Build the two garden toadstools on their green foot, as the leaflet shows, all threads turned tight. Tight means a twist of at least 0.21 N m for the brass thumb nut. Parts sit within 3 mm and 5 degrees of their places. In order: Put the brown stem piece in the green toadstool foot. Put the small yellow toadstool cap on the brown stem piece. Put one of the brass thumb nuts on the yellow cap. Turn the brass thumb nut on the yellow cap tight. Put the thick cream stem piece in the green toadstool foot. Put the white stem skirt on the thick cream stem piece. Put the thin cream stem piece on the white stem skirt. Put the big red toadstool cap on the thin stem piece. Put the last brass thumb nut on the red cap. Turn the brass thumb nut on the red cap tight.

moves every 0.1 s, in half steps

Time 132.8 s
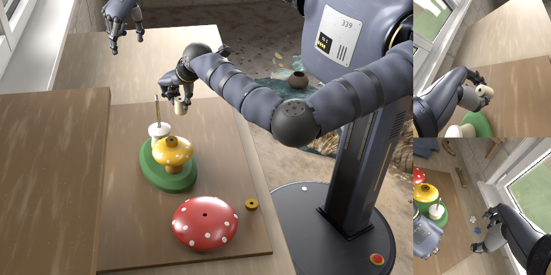C539 R448629500500600500435500424047t515504625i515590626m506543574r490540566l478539559e496590591 L480671497500600500564500423025t516472624i523432625m505432625r490458557l478459552e541628413

L485414463500478500500e495424473
L484414462500478500500e499436477
L484414459500478500500
L481416456500478500500
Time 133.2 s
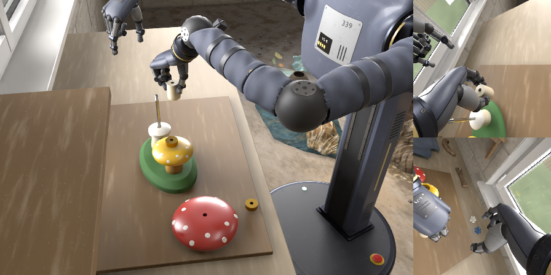C539 R448629500500600500435500424047t515504625i515590626m506543574r490540566l478539559e496590591 L476653488500600501576501435025t516472624i523432625m505432625r490458556l478458551e541613408

L477418451499478498500
L476424447499476498500
L475430442500478500500
L476446440500480500500
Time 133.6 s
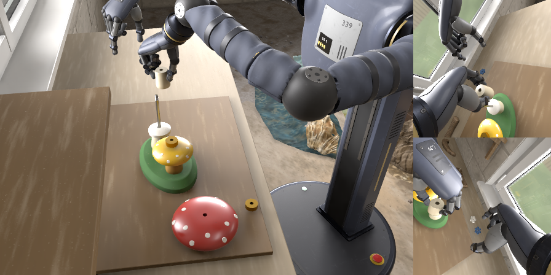C539 R448629500500600500435500424047t515504625i515590626m506543574r490540566l478539559e496590591 L471637476500600500586500449025t516472624i523432625m505432625r490458556l478458551e543604404

L477464441500482500500e510472484
L480488454500488500500
L487504469498492501500
L493508485
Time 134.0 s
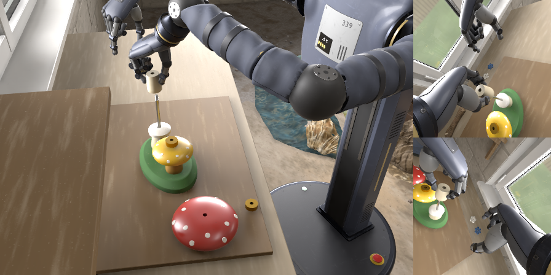C539 R448629500500600500435500424047t515504625i515590626m506543574r490540566l478539559e496590591 L467634467500600500590500457025t516472624i523432625m505432625r490458556l478458551e545601401

hold
L501500502500500500500
hold
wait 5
L502500499
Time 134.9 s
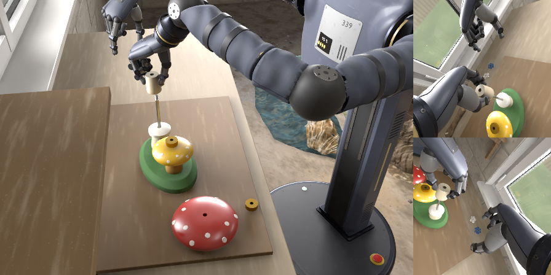C539 R448629500500600500435500424047t515504625i515590626m506543574r490540566l478539559e496590591 L467635467500600500590500457025t516472624i523432625m505432625r490458556l478458551e545601401

L507502496498500504500
L510506497
L506508498500500503500
L502510499
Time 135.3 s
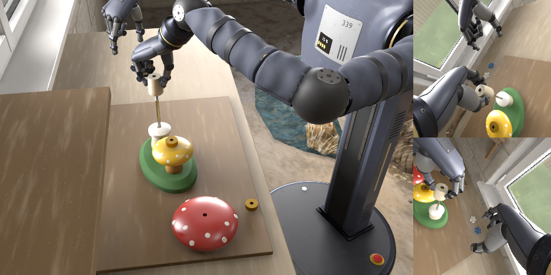C539 R448629500500600500435500424047t515504625i515590626m506543574r490540566l478539559e496590591 L468636466498600499590502457025t516472624i523432625m505432625r490458556l478458551e546602399

L500510500
L500510500
L500510500
L502512499
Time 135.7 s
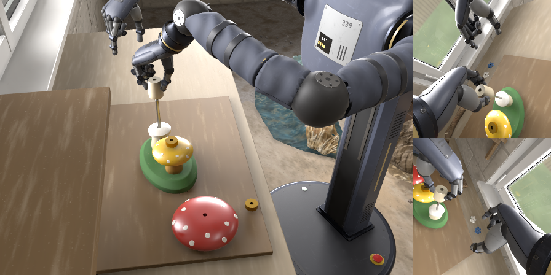C539 R448629500500600500435500424047t515504625i515590626m506543574r490540566l478539559e496590591 L468638466498600499590502457025t516472624i523432625m505432625r490458556l478458551e546604399

L502510499
L500506500
Lt501471489m500515493r500499500
hold
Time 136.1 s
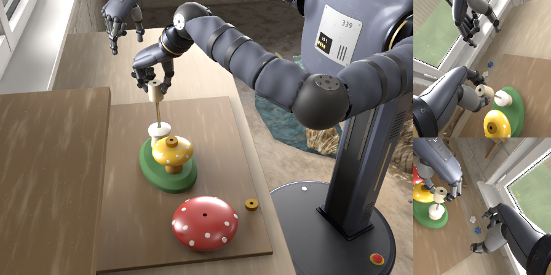C539 R448629500500600500435500424047t515504625i515590626m506543574r490540566l478539559e496590591 L468640466498600499590502457025t515472623i523432625m505432625r490457556l478458551e546605398

hold
L501522502
L501544502
L502560499
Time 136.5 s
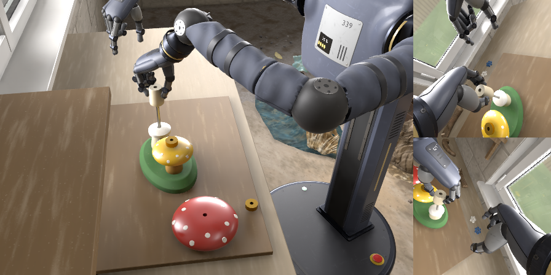C539 R448629500500600500435500424047t515504625i515590626m506543574r490540566l478539559e496590591 L468645467498600499590502457025t515472623i523432625m506432624r490457556l478458551e546607398

L500562500
L500562500e503526497
L501556502
L500540500
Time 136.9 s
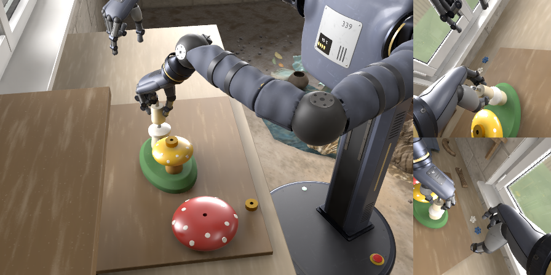C539 R448629500500600500435500424047t515504625i515590626m506543574r490540566l478539559e496590591 L468658467498600499590502457025t515472623i523432625m506432624r490457556l478458551e547614398

L500526500t502478492i499510497m500512495
L502514499t501492498i500504499m500504499
Lt500501500i500499500m500499500
Lt500502500i500498500m500498500
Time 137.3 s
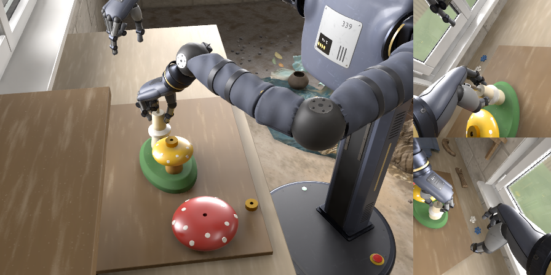C539 R448629500500600500435500424047t515504625i515590626m506543574r490540566l478539559e496590591 L468662467497600499590502457027t515474624i524432625m506431625r490457556l478458551e547616398

Lt500502500i500497500m500497500
Lt500503500i500496500m500496500
Lt500511500i500490500m500490500r500502503l500502504
Li500493500m500493500r500501503l500501503
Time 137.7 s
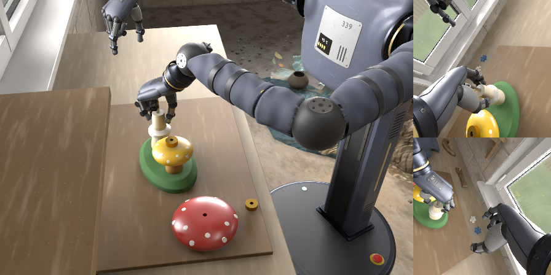C539 R448629500500600500435500424047t515504625i515590626m506543574r490540566l478539559e496590591 L468662467498600499590502457039t514479624i524426625m506425625r490458557l478459552e547616398

Lt500507501i500496501r500502506l501502505
Li500499501r500501505l501500503
Lr500500504l500500503
Lm501499501r500500502l500500502
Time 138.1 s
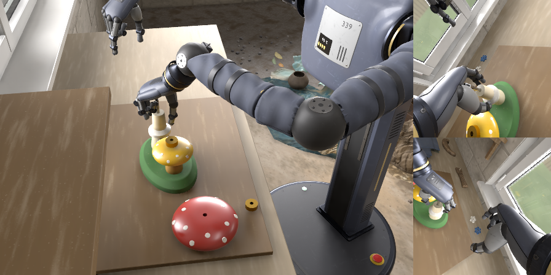C539 R448629500500600500435500424047t515504625i515590626m506543574r490540566l478539559e496590591 L468662466498600499590502457050t514486625i524421626m506421625r490459564l478460557e547616398

Lr500500502
Ll500500501
Lr500500502l501500501
L500496500
L500476500
L500450500l500501501
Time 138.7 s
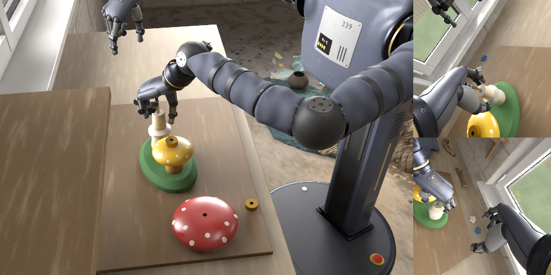C539 R448629500500600500435500424047t515504625i515590626m506543574r490540566l478539559e496590591 L468660466498600499590502457050t514486625i524421626m507420626r490459566l479460559e547615398

L501430502
R503500497500502500500t500494500i500505500 L500420500
R513502481499508498500t500489500i500511500 L501420494502500499500
R526506460496514495500t500490500e489482481 L506432485503498497500e506462492
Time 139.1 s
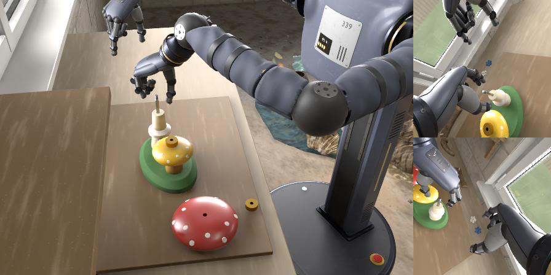C539 R449629499501600500433500426057t515498625i515596626m506543574r490540566l478539559e496589591 L468644466498600500590502457050t514486625i524421626m507420626r490459566l479461560e546607398

R540510438495520494500e482474466 L512454461506496498500e518476472
R551514424492526494500e476474452 L517478436507496496500
R557518416492530494500e473474442 L523500416511496494500
R556520414491530492500e472472432 L526516403513496494500
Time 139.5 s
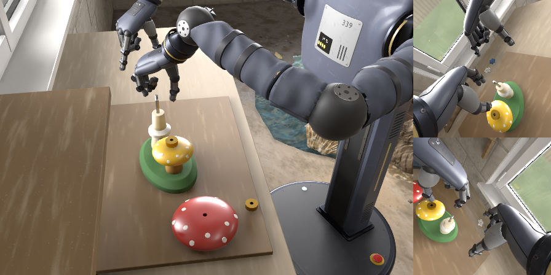C539 R460632483505600494421500439064t515493625i515601625m506543574r490540566l478539559e491584581 L472638454501600505592502460050t514486625i524421626m507420626r490459566l479461560e553605389

R556522417489530493500 L526526400513496494500
R556522417489530493500 L527530402513494494500
R556524420488532495500 L529536403512494493500
R556528420489532496500e478484401 L527540405512494493500
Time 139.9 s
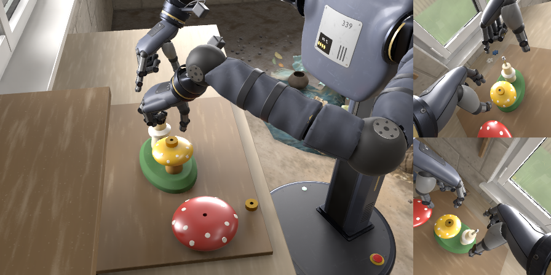C539 R472637465507599485409500459064t515493625i515601625m506543574r490540566l478539559e485579563 L478644433505599515593501464050t514486625i524421626m507420626r490459566l479461560e567613377

R556532420489530496500e483488392 L526544406513496494500
R554536418489530496500e488496388 L526546406513496494500
R554540421487530497500e495506385 L526548406513494494500
R553542422487532497500e501516382 L525550409513494494500
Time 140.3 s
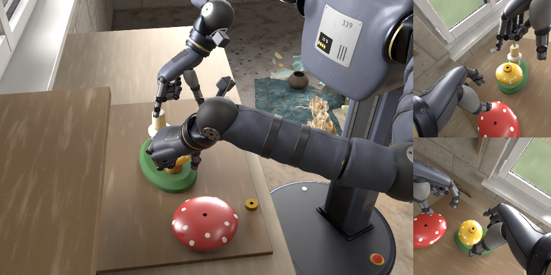C539 R483644449505597477403500478064t515493625i515601625m506543574r490540566l478539559e483578538 L483653415508597525594501467050t514486625i524421626m507420626r490459566l479461560e579621371

R552548425487532497500e506524383 L525556414513494494500
R550554429487530497500e515534383 L523558416513494494500
R547562435487530500500e518544394 L521564422512496495500
R542570441488530502500e519568404 L519564432510496497500
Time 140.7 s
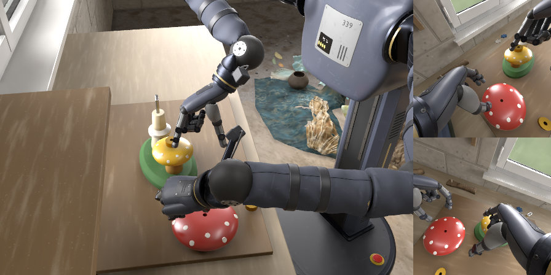C539 R495657430499594466400500504064t515493625i515601625m506543574r490540566l478539559e485586513 L489667394510593536596500471050t514486625i524421626m507420626r490459566l479461560e586627369

R534578453488530502500e513606424 L514556454509496498500
R526580465488528502500e512612446 L506542476506496498500
R516566482491520502500e513592466 L501522494e500508503
R506546492494514502500e508568485 L500506500e498500501
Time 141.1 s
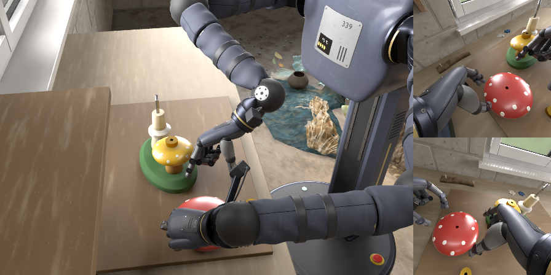C539 R501673422491591461403500523064t515493625i515601625m506543574r490540566l478539559e489607500 L491676388511591541596500474050t514486625i524421626m507420626r490459566l479461560e587632370

R502522499496508501500e503538497 L500498500500500500500e497496500
hold
R500500500 L500498500
hold
hold
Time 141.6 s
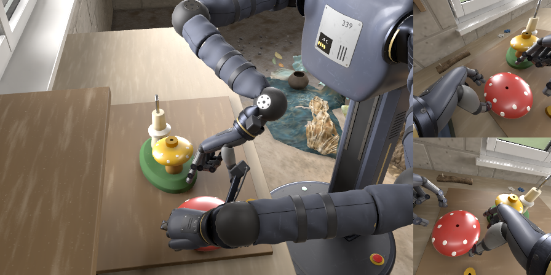C539 R501676422489591459404500527064t515493625i515601625m506543574r490540566l478539559e489612499 L491676388511591541596500474050t514486625i524421626m507420626r490459566l479461560e587631370

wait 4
Li500498500m500501499
Lt500506501i498492501m499511495
Lt500515501i495483501m498526480
Lt501522499i494481499m499532462
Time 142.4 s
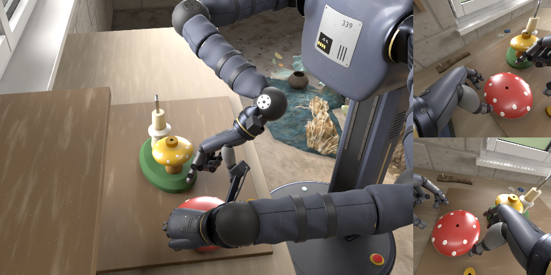C539 R501676422489591459404500527064t515493625i515601625m506543574r490540566l478539559e489612499 L491676388511591541596500474058t514497626i520407627m505442611r490459566l479461560e587631370

Lt501519497i494483497m501522460
Lm501508473
hold
Lm500500495
